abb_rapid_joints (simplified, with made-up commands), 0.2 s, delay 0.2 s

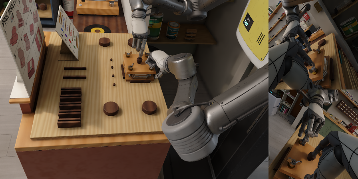R joints 10 43 -12 121 87 -83 -51, 461 -224 104, 0 19 -98, -1 98 19, 33, tips 13 17 134, 16 85 136, 7 48 81, -11 43 71. L joints 54 31 -102 119 -14 -46 78, 398 -127 84, 15 -30 -94, -43 84 -34, 35, tips 13 -17 135, 15 -88 135, 7 -47 80, -11 -44 71. Torso joints 820. Base. Camera 580 687 735, -10 -72 -69, -99 3 11
T_ROB_R: MoveAbsJ [9.7,42.7,-11.7,121.1,87.1,-83.2,-50.8], v10, fine, tool0;
T_ROB_R: g_MoveTo 33.1;
T_ROB_R: Set_thumb [13.1,17.0,133.6];
T_ROB_R: Set_index [16.3,85.0,136.1];
T_ROB_R: Set_middle [6.9,47.6,80.7];
T_ROB_R: Set_ring [-10.9,43.3,71.2];
T_ROB_L: MoveAbsJ [53.9,30.5,-101.7,119.1,-14.1,-45.8,78.4], v10, fine, tool0;
T_ROB_L: g_MoveTo 34.6;
T_ROB_L: Set_thumb [13.0,-16.7,134.5];
T_ROB_L: Set_index [15.1,-88.2,135.5];
T_ROB_L: Set_middle [6.9,-46.8,80.2];
T_ROB_L: Set_ring [-10.8,-43.8,70.9];
Set_torso [819.5];
Set_base [0.0,0.0,0.0];

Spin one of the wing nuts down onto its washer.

T_ROB_R: MoveAbsJ [9.7,42.7,-12.3,121.1,86.0,-83.3,-50.4], v20, fine, tool0;
T_ROB_R: g_MoveTo 31.0;
T_ROB_R: Set_thumb [12.5,17.2,133.6];
T_ROB_R: Set_index [16.3,81.0,135.1];
T_ROB_R: Set_middle [6.9,47.5,80.1];
T_ROB_R: Set_ring [-10.9,43.2,71.3];
T_ROB_L: MoveAbsJ [53.4,30.3,-102.0,119.9,-14.6,-46.9,78.2], v50, fine, tool0;
T_ROB_L: g_MoveTo 33.6;
T_ROB_L: Set_thumb [13.2,-17.2,134.6];
T_ROB_L: Set_index [17.1,-85.2,135.4];
T_ROB_L: Set_middle [6.9,-46.8,80.3];
T_ROB_L: Set_ring [-10.9,-44.0,70.2];
Set_base [-0.1,0.1,0.0];
